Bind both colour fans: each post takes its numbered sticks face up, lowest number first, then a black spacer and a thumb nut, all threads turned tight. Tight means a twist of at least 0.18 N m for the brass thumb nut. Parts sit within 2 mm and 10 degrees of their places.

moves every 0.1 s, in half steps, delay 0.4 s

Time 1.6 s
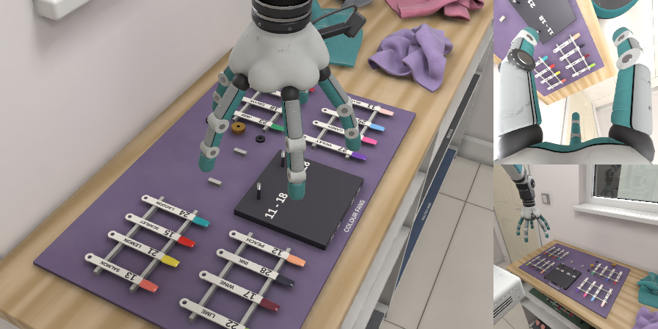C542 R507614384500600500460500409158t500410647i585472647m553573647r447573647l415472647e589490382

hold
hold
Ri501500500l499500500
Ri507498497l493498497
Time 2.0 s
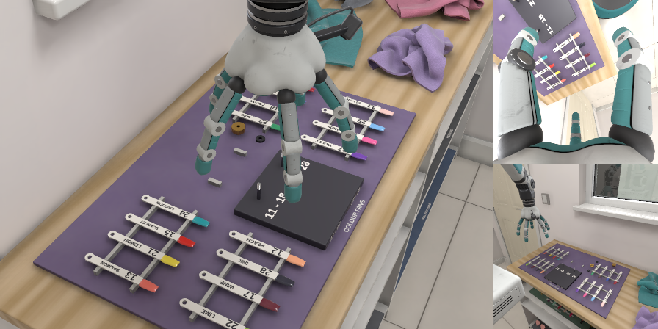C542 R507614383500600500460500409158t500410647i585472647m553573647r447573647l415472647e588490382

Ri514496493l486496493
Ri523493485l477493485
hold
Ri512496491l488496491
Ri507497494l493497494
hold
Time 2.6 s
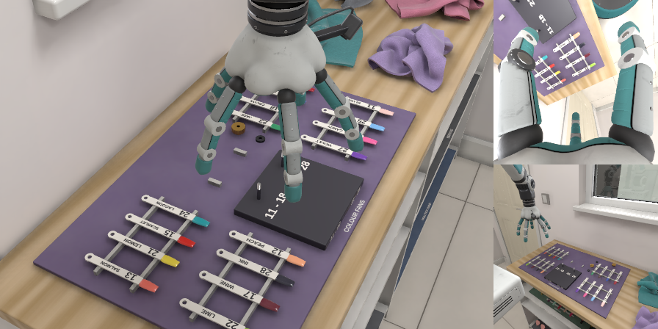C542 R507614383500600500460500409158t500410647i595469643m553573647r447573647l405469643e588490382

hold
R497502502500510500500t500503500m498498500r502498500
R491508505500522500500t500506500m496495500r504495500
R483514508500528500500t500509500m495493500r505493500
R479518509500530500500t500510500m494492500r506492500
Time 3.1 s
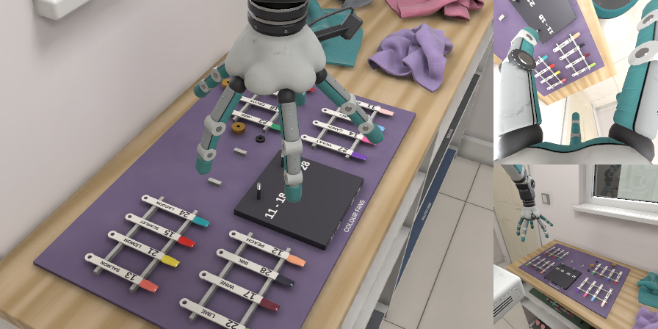C542 R507614383500600500460500409158t500410647i612464630m553573647r447573647l388464630e588490382

R473520511500534500500t500509500m494492500r506492500
R470524511500538500500t500507500m494491500r506491500
R466526512500540503500t500506500m494491500r506491500
R464528513500540503500t500505500m494491500r506491500
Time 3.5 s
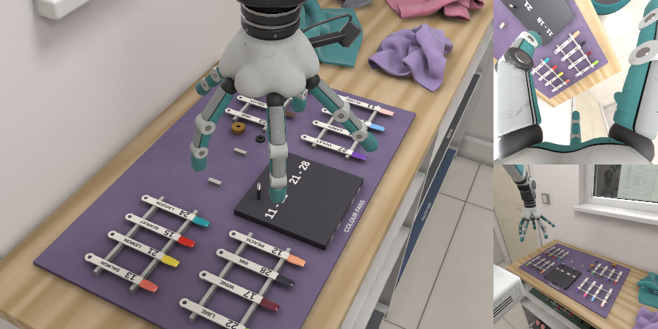C542 R504616384501600500448500415151t500416647i612463629m549568647r451568647l388463629e585491382

R464528513500542500500t500506500m494491500r506491500
R464528513500546500500t500507500m493491500r507491500
R464528513501548502500t500508500m493491500r507491500
R464528513501550502500t500508500m493491500r507491500
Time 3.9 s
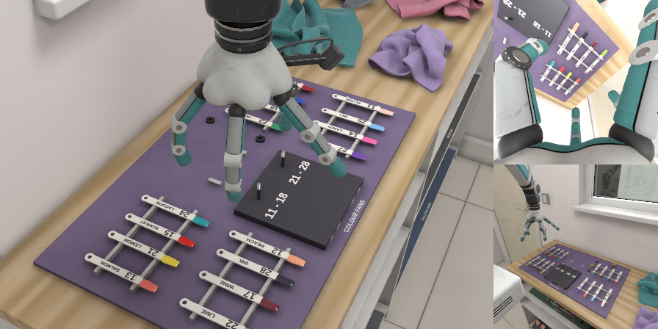C542 R497621386500600500427500432127t500427647i612463629m542557647r458557647l388463629e577495383

R464528513501552502500t500508500m493491500r507491500
R464530513498554501500t500508499m493491498r507491498
R464528513498556501500t500508499m493490494r507490494
R464528513501556502500t500509500m493490491r507490491
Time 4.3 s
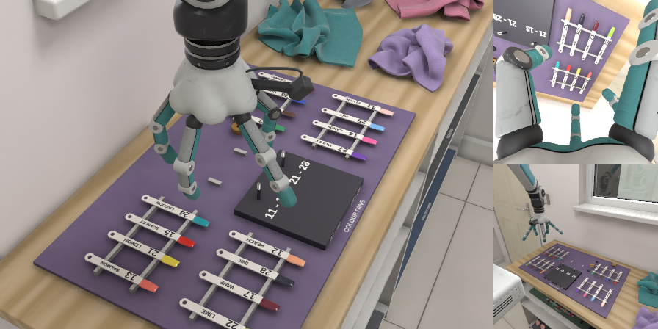C542 R489628389501600500409501460104t500435647i612463629m534547647r466547647l388463629e569501384

R464528513501556502500t500510500m494491489r506491489
R464528513501558502500t500511497m494492491r506492491
R464528513500558503500t500511493m494492495r506492495
R464528513500558503500t500511491m494492498r506492498
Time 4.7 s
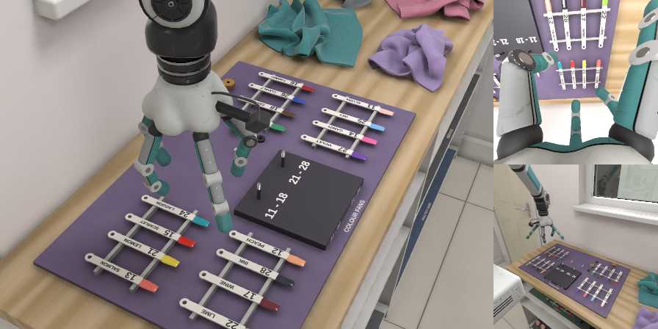C542 R480635392501600500400501504075t500446646i612463629m524534643r476534643l388463629e559510386

R464528513500558500500t500510489m496495499r504495499
R464530513500558500500t500510492m497495499r503495499
R464530513501558502500t500509496m497495500r503495500
R466530515500556503500t500508499
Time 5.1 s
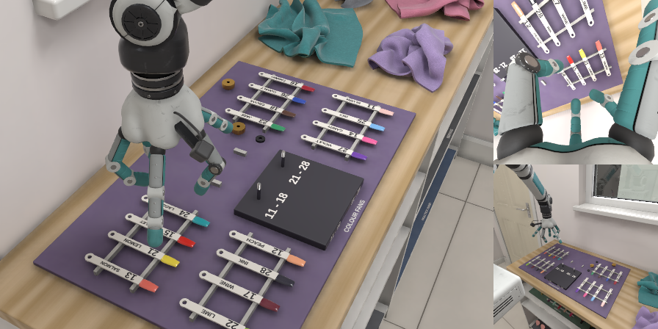C542 R472641394500600500408500540052t500458643i612463629m518525634r482525634l388463629e554516387

R467530513500554503500t500506500m498498500r502498500
R469532512500554500500t500505500
R469534509500554500500t500501499m499499499r501499499
R470536511501552502500t500502498i497501503m498497498r502498498l503501503
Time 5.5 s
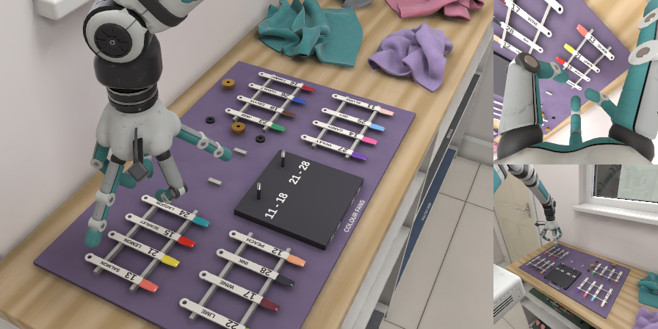C542 R464648396501600500434500575033t500471633i612463629m513518633r487518633l388463629e547526388

R475538510501548502500t500503500i501500500m500499500r500499500l499500500
R478540507500546503500t500502500i500500501m500499500r501499500l501500500
R482538507500544503500t500502499i498501502m499499499r501499499l502501502
R489536506501542502500t500501500i501500499m501501500r499501500l498500498
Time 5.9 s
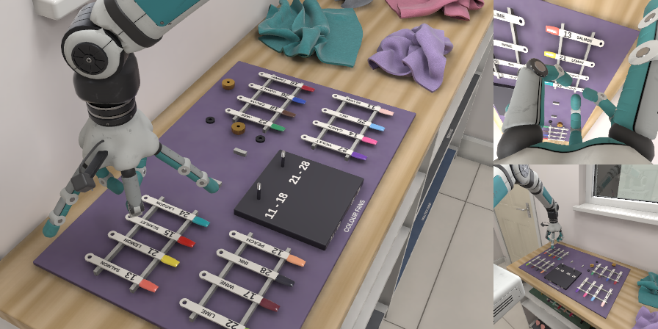C542 R457655399501600500469500595025t500478633i612463629m511516633r489516633l388463629e542537390

R495532504500540500500
R498528501498538501500t500500501l496499496
R500522503500536503500t500500501
R501518502501532502500i502499498
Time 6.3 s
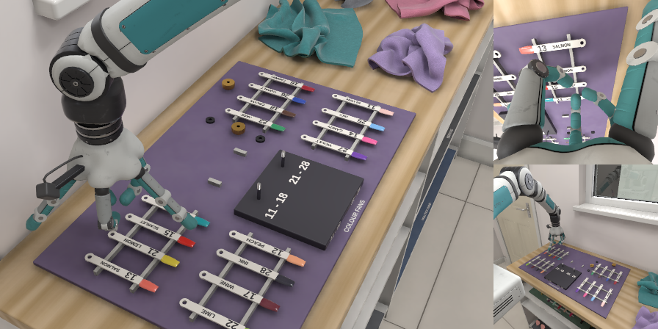C542 R451664400500600500503500600021t500480632i611464631m511514632r490515632l390464632e538547391

R503514500500528500500l496499496
R503510500500524500500
R503506500500516500500
R503504500
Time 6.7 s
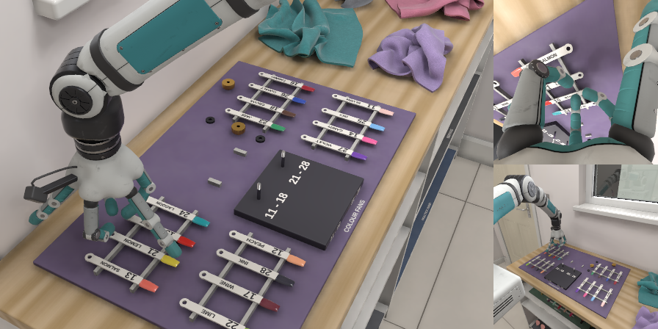C542 R450670401500600500532500595023t500481632i611464631m512515632r488516632l390464632e536553391

R503502500
hold
hold
hold
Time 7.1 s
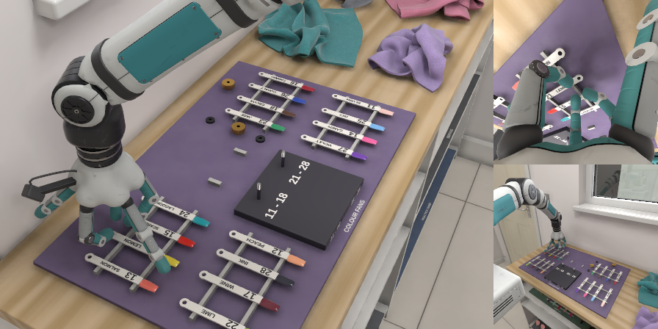C542 R450673401501600500548500588023t500481633i613463629m512515632r488516632l389464631e536556391

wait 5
R504496502
hold
R504496502
hold
hold
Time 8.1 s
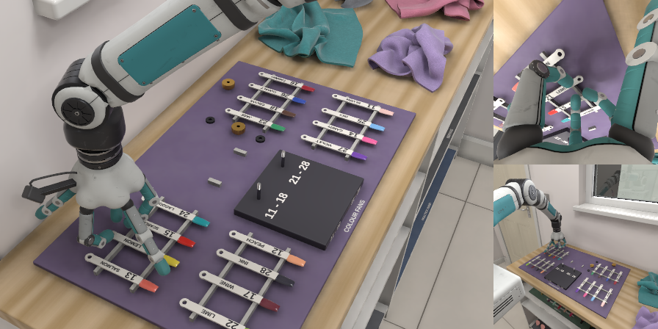C542 R450674401501600500548500588023t500481633i613463629m512515632r488516632l389464631e536556391

R502512499
R502524499
R503526498
R502516499
hold
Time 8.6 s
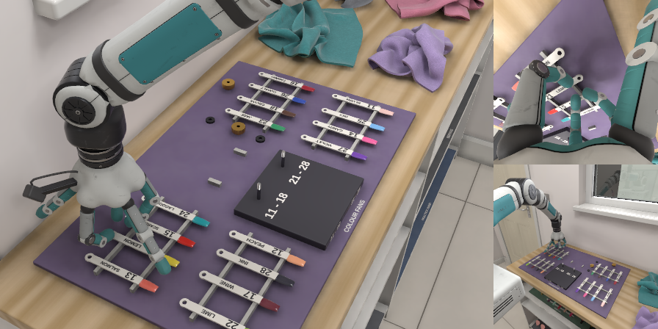C542 R450673401501600500548500588023t500481633i613463629m512515632r488516632l389464631e536556391

R503502500
Rr500501502
hold
Rt500502500m499499500l498499498
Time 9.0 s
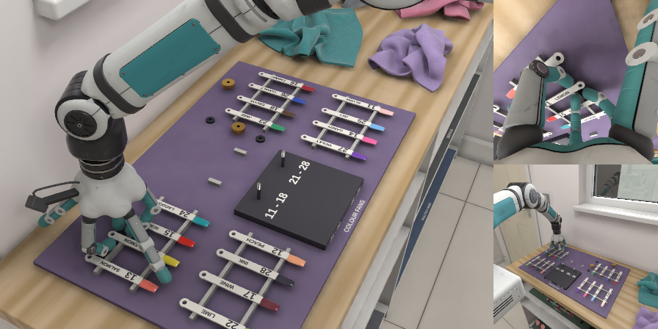C542 R450678401501600500548500588022t500481633i613463629m512515632r489515631l389464631e535560391

Rt500505500m497497501r502498502
Rt500505500m497497500
Rt500505500m497496500r502497501
Rt500505500m497496500r502497501
Rt500505500m497496500r502497501
Rt500501499m500499499r500501501
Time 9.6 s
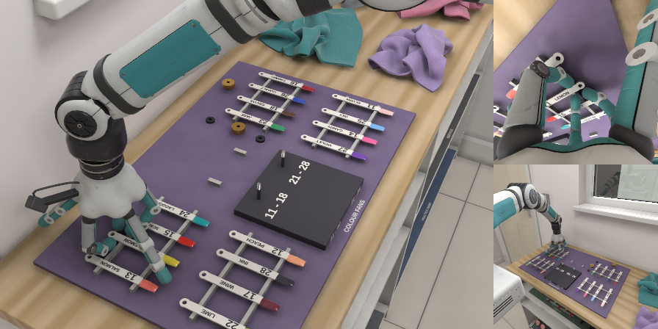C542 R450678401501600500548499588020t500483633i613463629m511515633r489515631l388464631e535560391

Rt500503497i498501502m499497497r501499499l501500501
Ri495502505m499497496l504501503
R503496500i494502506m498496497r501498499l505501504
R504486502i494502505r501498500l505501504
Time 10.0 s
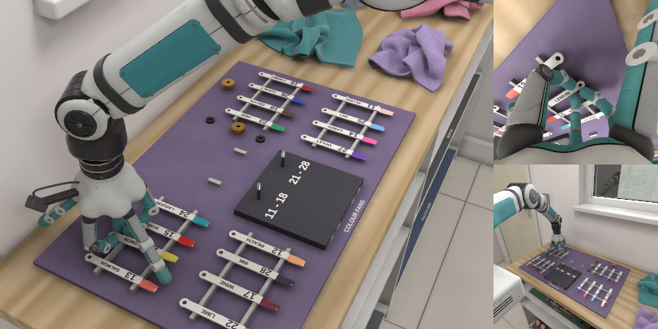C542 R450678401501600500548500588012t500487634i613463629m508512634r491512632l388464630e535560391

R505464503498500501500l506502505
R509442505497500502500
R527434514497500502500i501500499m499497499r501498499l505502504
R548442525497500502500
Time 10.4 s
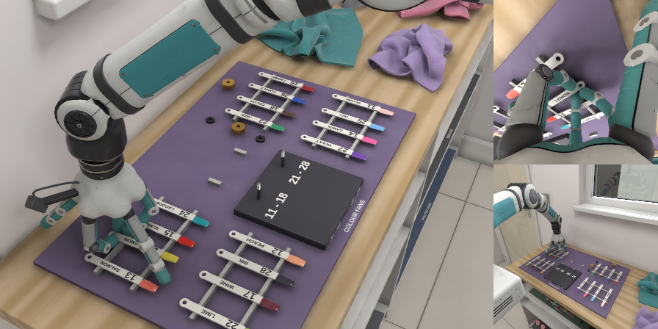C542 R450678401501600500548500588012t500488633i609464632m508512633r491513631l392465633e535560391

R570460539497500502500
R583480546496500501500
R591492550
R592496552497500500500
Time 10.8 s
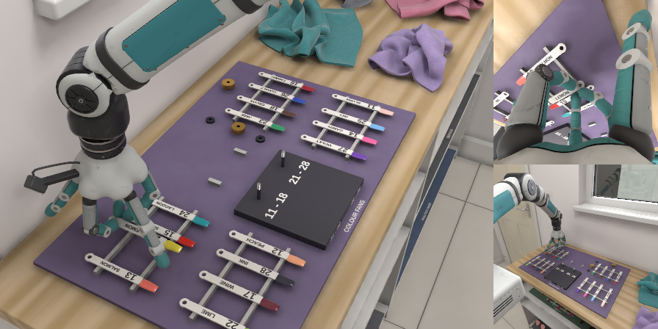C542 R452668402499600499548501588011t500487633i602467638m507511632r491512632l397467638e537549392

R592498552496500501500
R594498553
R592498552498500501500
R592498552497500502500i503499498m500498498r500497498
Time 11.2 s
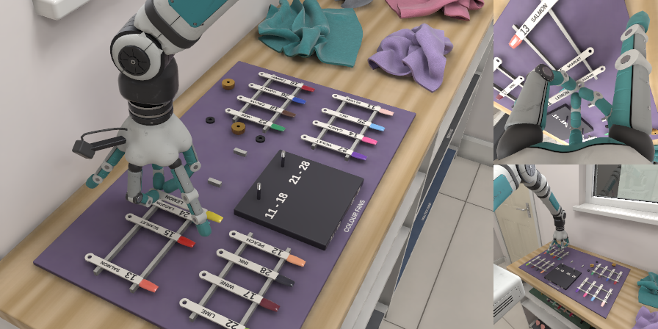C542 R468663411498600496548504588011t500487633i601467639m507511633r492512632l399467639e545533398

R592498552
R592498552497500500500
R587498548497500500500
R580500546496500501500
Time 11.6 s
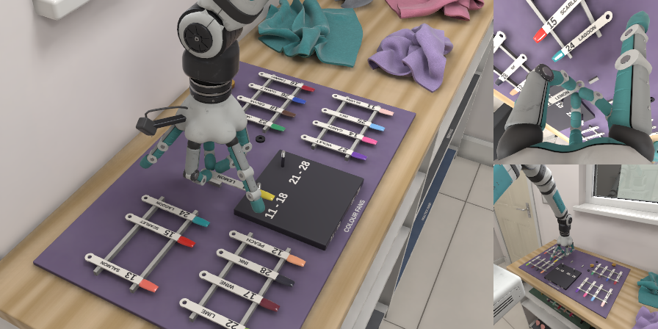C542 R488663422497600494548507588011t500487633i601467639m507511633r492512632l399467639e553523405

R564502536
R548504525498500501500
R530506515498500501500
R516508508
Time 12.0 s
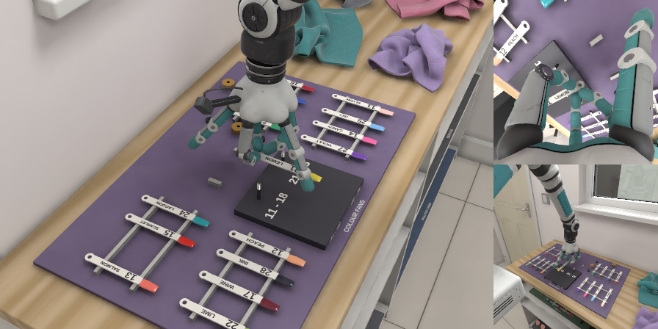C542 R509663434495599491548510587011t500487633i604467637m507511632r491512632l399467639e563515414

R505506503m501498500
hold
hold
R503498500
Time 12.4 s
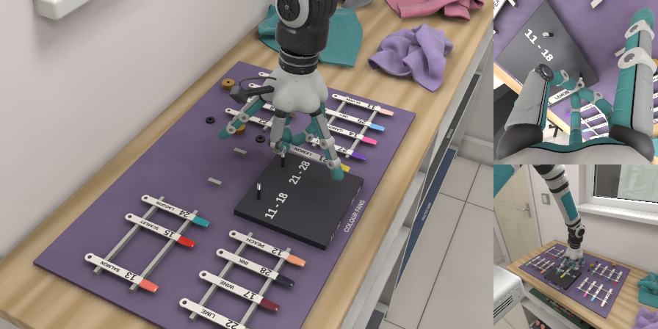C542 R517664439494599489547512587011t500487633i604467637m507511632r491512632l399467639e565515417

hold
hold
hold
hold
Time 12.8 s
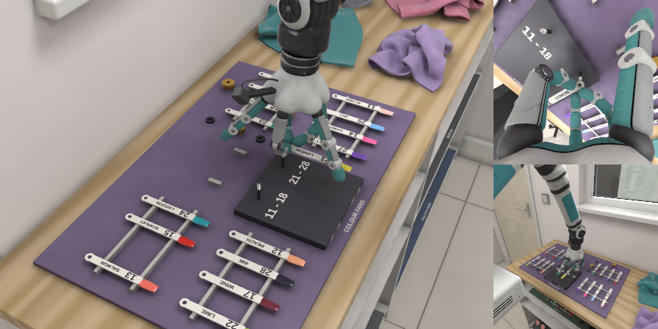C542 R517665439494599489547512587011t500487633i604467637m507511632r491512632l399467639e565515418

hold
R503502500491500502500
R503506500484500505500
R502506503487500506500
R502504503
R502506499
R502508499
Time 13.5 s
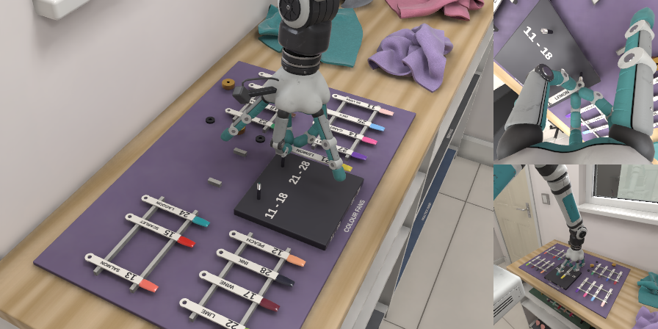C542 R518666439494599485547516587011t500487633i604467637m507511632r491512632l399467639e565516419

R502506499
R501504502
R503502500
R503502500
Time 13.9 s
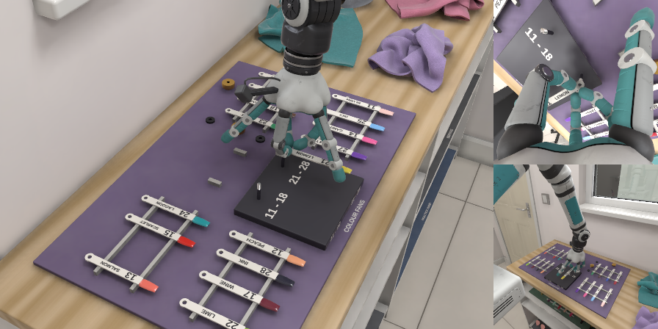C542 R518667439492598481547520586011t500487633i604467637m507511632r491512632l399467639e565518421

hold
hold
hold
R502506499
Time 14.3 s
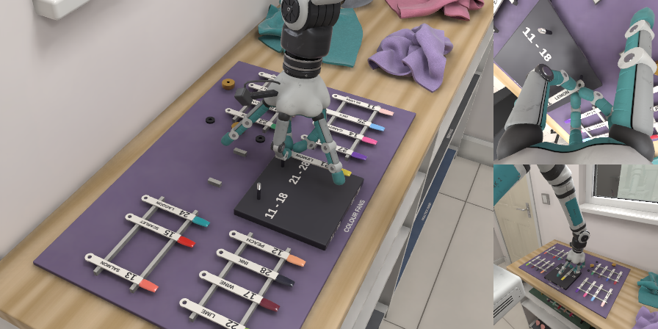C542 R518668439492598481547520586011t500487633i604467637m507511632r491512631l399467639e564519422

R502516499
R503524500
R503526500
R503520500t500504497m501499500
R503512500
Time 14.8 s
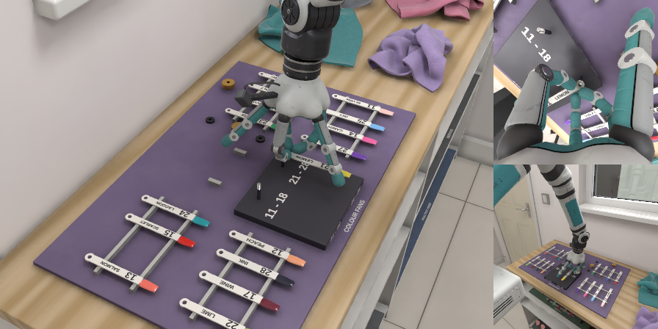C542 R518670439492598482547520586011t500487633i604467637m507511632r491512631l399467639e564519422

hold
hold
hold
Rt500502498r500499499
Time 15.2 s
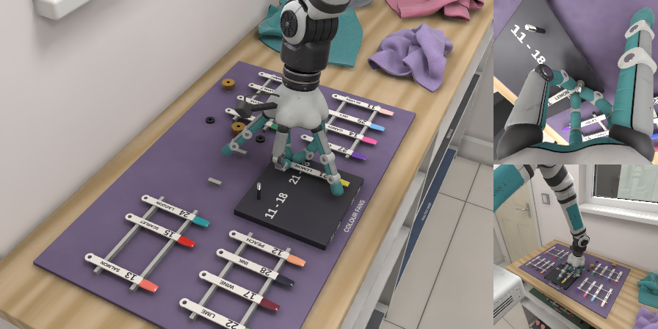C542 R518675439492598481547520586011t500487633i604467637m507510633r491512631l399467639e562523424

Rt500500499m499500500r500499500
Rt500499500m500501500r500501500
Rt500499500m501501500r499501500
R500498500t500498500m501501500r499502500
Rt500495500i504499497m503504500r497504501l495498496
Rt500495500i505498495m503504500r497504501l492497494
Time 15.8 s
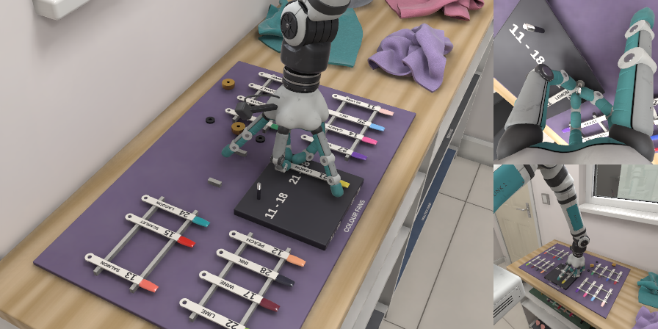C542 R518675439492598481547520586011t500487633i604467637m508510633r492512631l399467639e562523424

Ri507498494m503504500l492497493
Ri506498494r499501500l493498494
Ri507498494
Ri504499496r500499500
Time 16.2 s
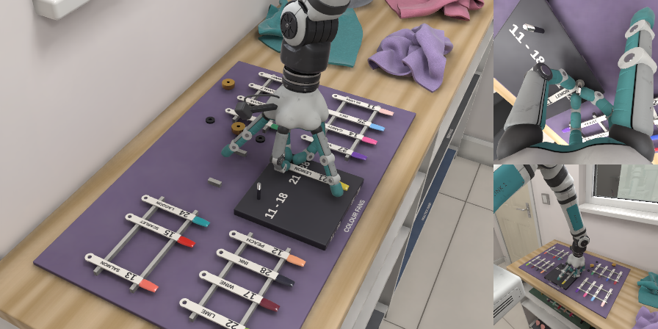C542 R518675439492598481547520586015t500484633i604466637m508512633r490514631l398467638e562523424

Ri504499496l497499497
Ri503499497
hold
Rl497499497
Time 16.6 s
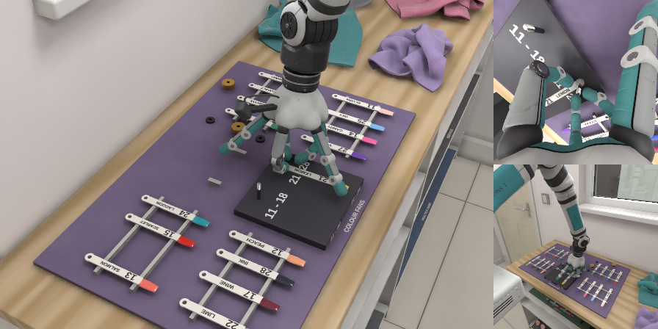C542 R517675439492598481547520586023t500481633i609465633m511516633r488516632l391464632e562523424

R503488500i504498496l497499497
R503470500
R499456496i502499498
R496450488504500499500
R486456470506500498500
R472470446505500496500
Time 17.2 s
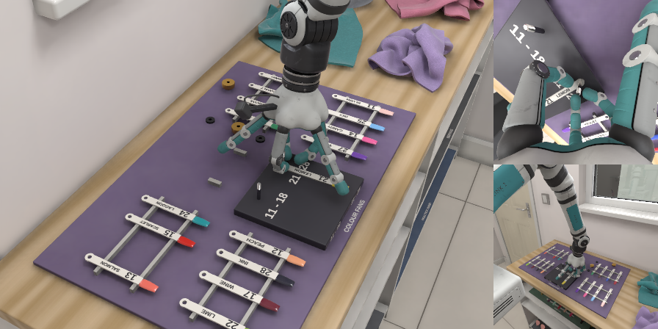C542 R518674439492598481547520586023t500481633i611464631m511516633r488515632l389464631e562523424

R462486423505500496500
R453494412506500498500
R452496408506500498500
R451496406506500498500
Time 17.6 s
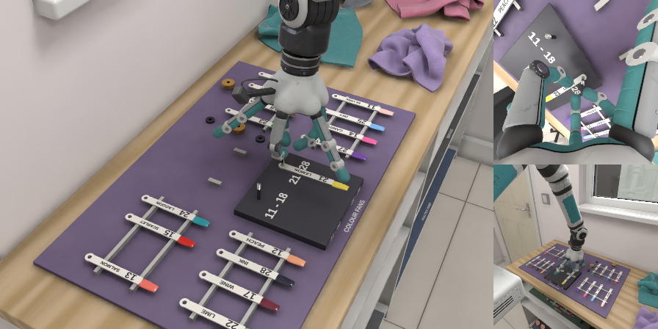C542 R516665436492598484547518586023t500481633i613463629m511516633r488515632l389464631e565516418

R452498408504500499500
R452498408503498498500
R452498408503498498500
R452498408506500498500
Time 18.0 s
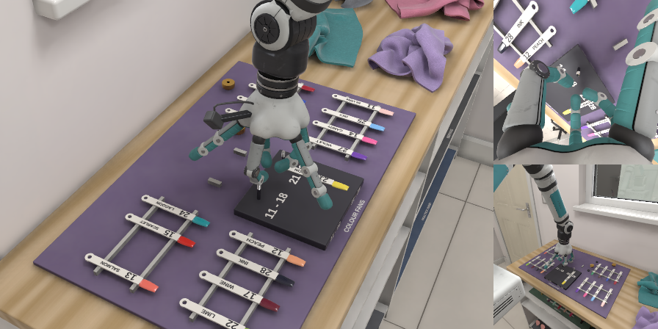C542 R507663419495599488548513587023t500481633i613463629m511516633r488515632l389464631e560514406

R453498409
R453498409504500499500
R454506411504500499500
R457516417506500498500
